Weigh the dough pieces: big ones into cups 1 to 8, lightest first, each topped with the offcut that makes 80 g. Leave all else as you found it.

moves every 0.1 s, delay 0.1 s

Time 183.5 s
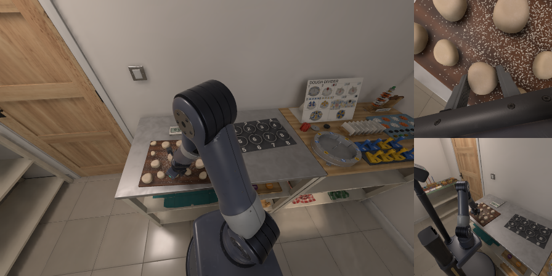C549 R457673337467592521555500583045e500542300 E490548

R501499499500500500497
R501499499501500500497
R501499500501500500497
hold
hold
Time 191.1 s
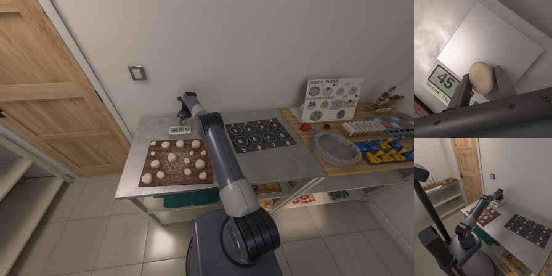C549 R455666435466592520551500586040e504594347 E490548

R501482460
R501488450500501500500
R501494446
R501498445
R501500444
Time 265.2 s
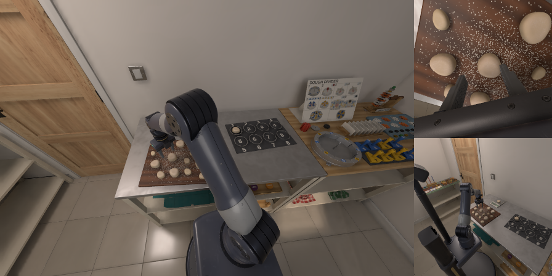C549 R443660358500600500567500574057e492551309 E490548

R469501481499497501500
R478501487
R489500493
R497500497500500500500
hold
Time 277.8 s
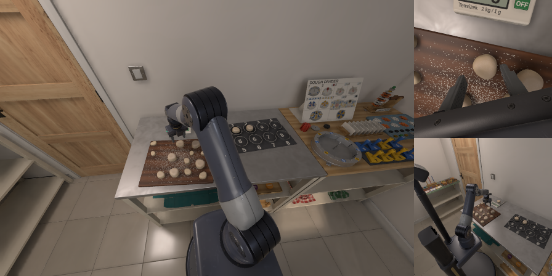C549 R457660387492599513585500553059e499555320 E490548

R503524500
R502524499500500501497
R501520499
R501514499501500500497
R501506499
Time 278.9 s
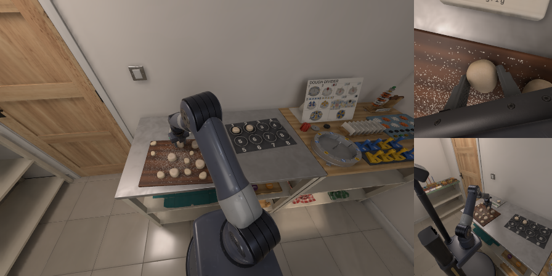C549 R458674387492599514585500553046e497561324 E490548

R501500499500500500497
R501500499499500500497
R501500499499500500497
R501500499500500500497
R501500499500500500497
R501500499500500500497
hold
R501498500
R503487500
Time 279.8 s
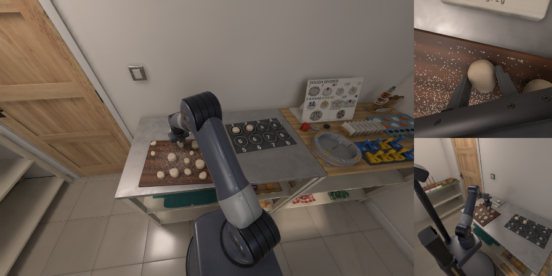C549 R458674387492599513584500553042e497561324 E490548

R507474501
R521469505500501500500
R535471510500502500500
R546479513500504500500
R550488514500507500500
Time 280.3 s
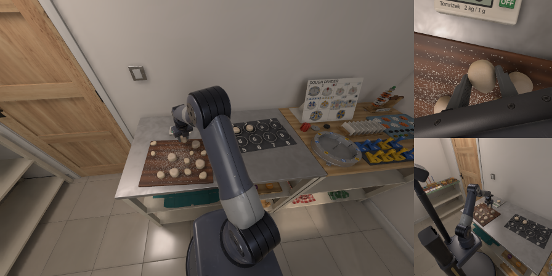C549 R466662390492599513585500552042e504554321 E490548

R551495515500509500500
R551498515500511500500
R552500515500512500500
R552499515500512500500
R551499514500511500500
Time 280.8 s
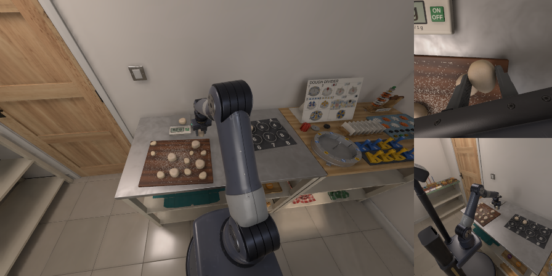C549 R493659398494599514593500536042e517552324 E490548

R551499514501511499500
R551500514501512499500
R551499515500512500500
R551499515500511500500
R551499514500511500500
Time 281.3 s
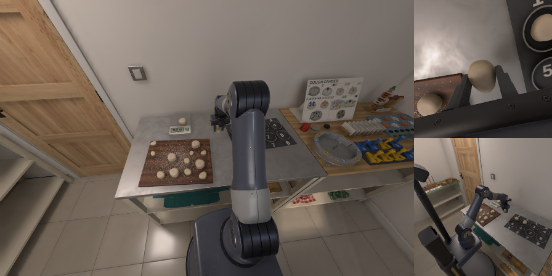C549 R521659407497599515599500515042e529554328 E490548

R551499514500512500500
R551499514500512499500
R550499514500511499500
R551499514501512500500
R551499514501512500500
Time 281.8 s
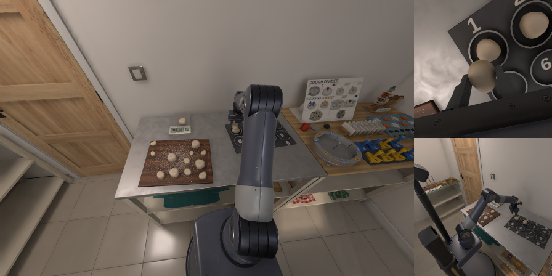C549 R549659416501599515600500494042e541560333 E490548

R551499514500512499500
R551499514500512499500
R551499514501511500500
R550500514501510500500
R549502514500508500500
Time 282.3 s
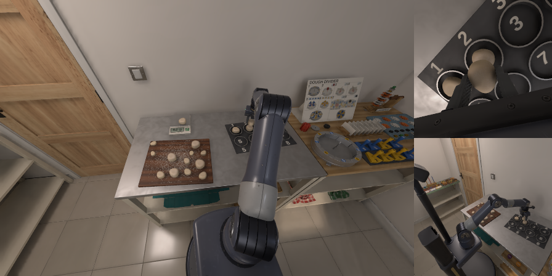C549 R577659424504599515596500471042e554571339 E490548

R546506513500505499500
R541511511500503499500
R529515508
R516517504
R506509502501500500500
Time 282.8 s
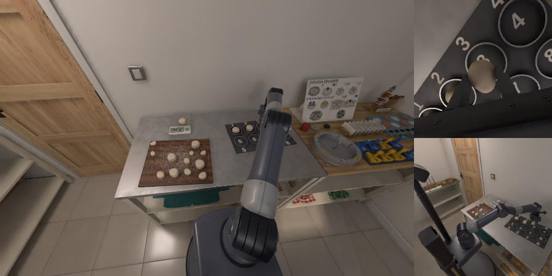C549 R600666431506599514593500463042e566594345 E490548

R501502500
hold
R499499499
hold
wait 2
R498498500
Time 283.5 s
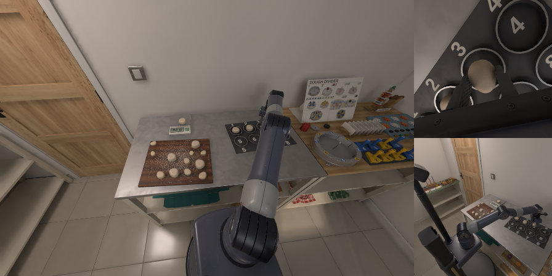C549 R601668432506599514593500463042e567595346 E490548

hold
hold
hold
R500510499
R500519499
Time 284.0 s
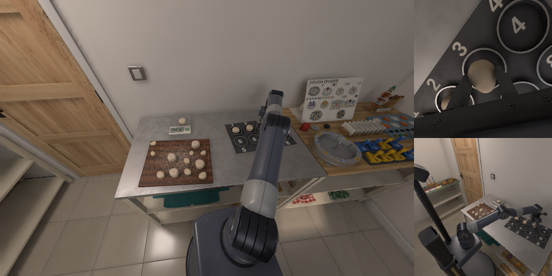C549 R600668432506599515593500463042e567595346 E490548

R500521499
R500515499
R500508499
R500503499500500500512
hold
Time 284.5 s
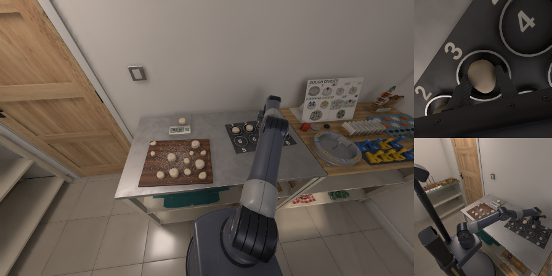C549 R601676432506599515593500463042e567599347 E490548

hold
hold
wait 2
R498485498
R495471496500500500504
R483464488501498500500
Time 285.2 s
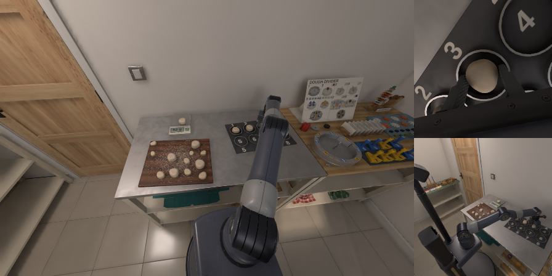C549 R600675432506599514593500463054e567598346 E490548

R470467480501496500500
R460474474501494500500
R456485471502492500500
R454493469502490501500
R453497468502488501500
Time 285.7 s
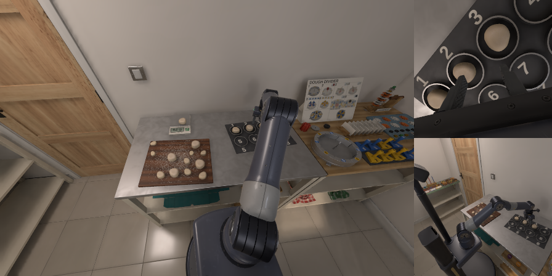C549 R584660421505598518596501471058e558569337 E490548

R453499468503487501500
R454499469503487501500
R454500469502487501500
R453500469502487502500
R453500469503487502500
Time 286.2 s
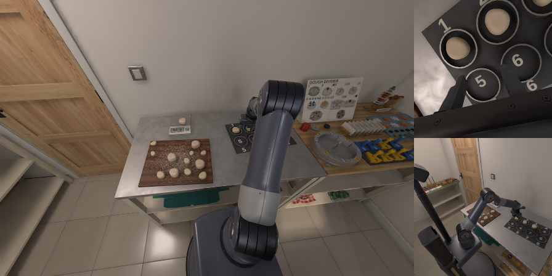C549 R556659403498597524600503497058e544549322 E490548

R453499469503487501500
R453499470503487501500
R453499470503487501500
R453500469502487501500
R453499469502487501500
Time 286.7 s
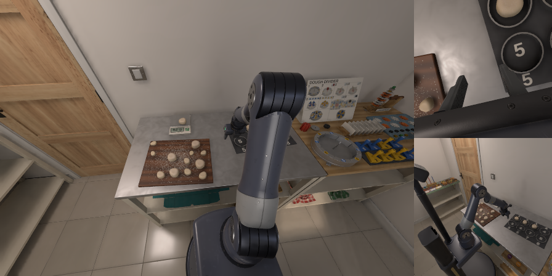C549 R530659386490595528598504522058e534540311 E490548

R454499470503488501500
R454499469503488501500
R454500469503487501500
R454500469503487502500
R453499469503487502500
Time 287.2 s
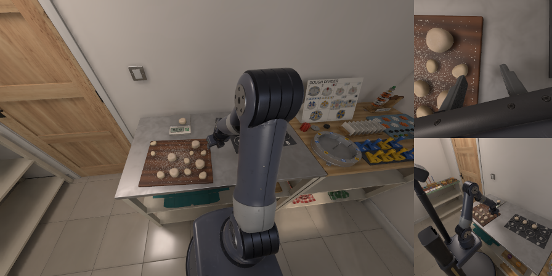C549 R508659371483594530591503542058e527536303 E490548

R453499469503487501500
R454499470502487501500
R453499469502487501500
R453499469503488501500
R454499470503489501500
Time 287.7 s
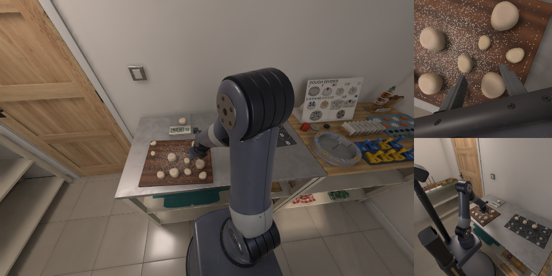C549 R482659354475592530578501563058e519534295 E490548

R456500471501492501500
R460500473501495501500
R467500478501497501500
R476500484
R488500492
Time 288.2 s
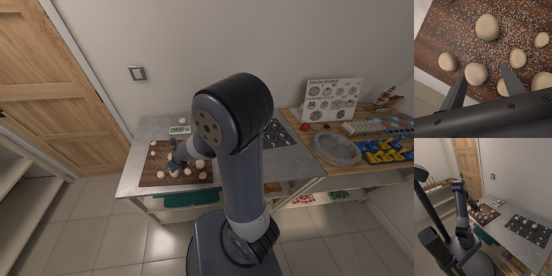C549 R460659339470591530569499573058e510534290 E490548

R497500497
hold
hold
hold
hold
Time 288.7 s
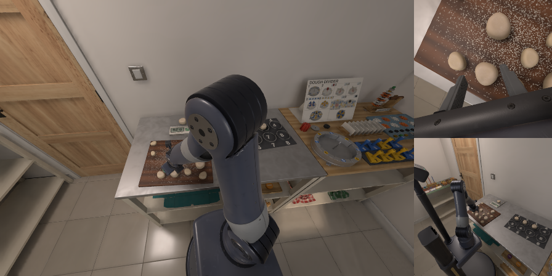C549 R457659337469591529568500573058e508535289 E490548

R502500501
hold
R502500500
hold
hold
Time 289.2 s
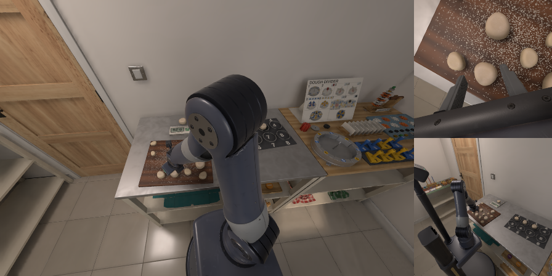C549 R457660337469591529569500573058e508535289 E490548

R500509501
R499518502500500500497
R499523501
R500524500500500500497
R501520500
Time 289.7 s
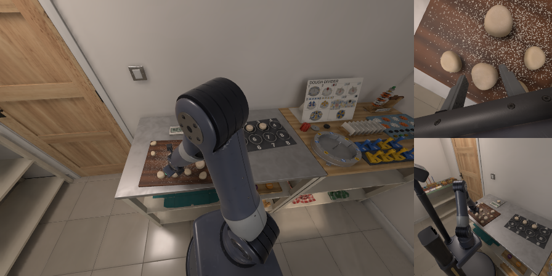C549 R457668337469591529569500573052e503538294 E490548

R501514500500499500497
R502507499
R501502499500500501497
hold
R501499500500500500497
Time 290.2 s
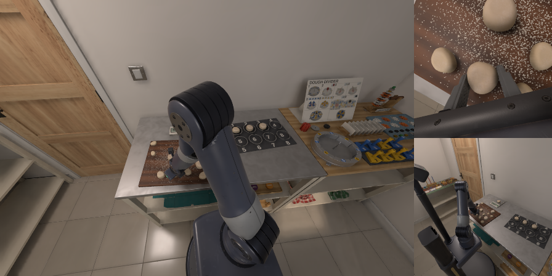C549 R457673338469590529568500573047e499542298 E490548

hold
R501499500500500500497
R501499499500500500497
R501499499500500500497
R501500500500500500497
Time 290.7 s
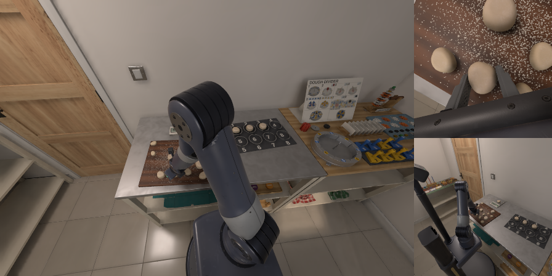C549 R457673337469591529568500573044e499542298 E490548

R501500500500500500497
R501499500500500500497
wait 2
R503485501
R508472504
R522468511500501501500
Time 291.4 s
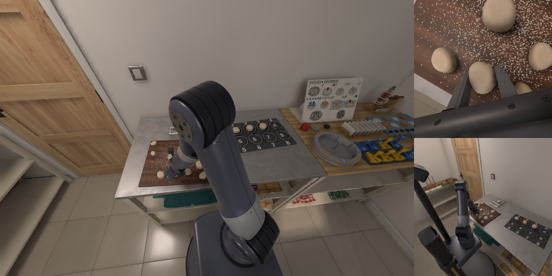C549 R457671338470591529568499573041e501540297 E490548

R535473520500502501500
R544482525500504500500
R547491527500506500500
R548497528500509500500
R550500529500511499500
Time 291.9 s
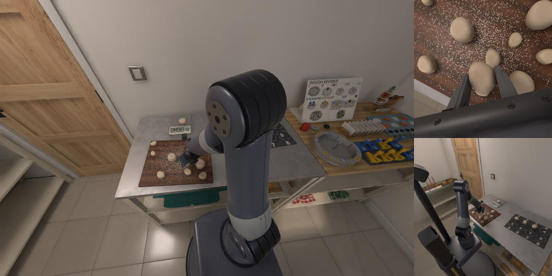C549 R475659349470590531572500569041e517534293 E490548

R550500529500513499500
R550500529500513500500
R550501529501513500500
R550501529500513499500
R550500529500513499500
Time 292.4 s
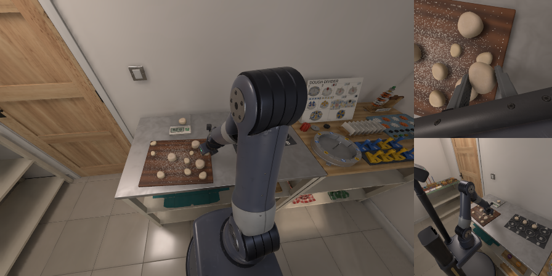C549 R502659365478590536586501551041e526535299 E490548

R551500528500514499500
R551500528500514499500
R550500529501513499500
R549500528501513499500
R549500527500513499500
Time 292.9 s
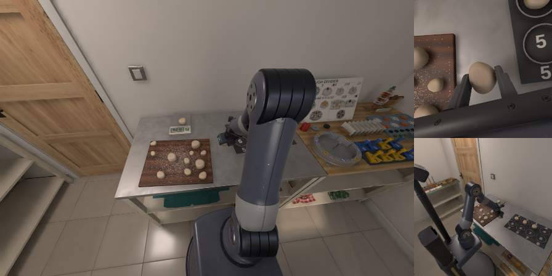C549 R528659381488591541596500528041e535538306 E490548

R549500528500513500500
R550500528500513500500
R549500527500513499500
R548499527500513499500
R548499527501513500500
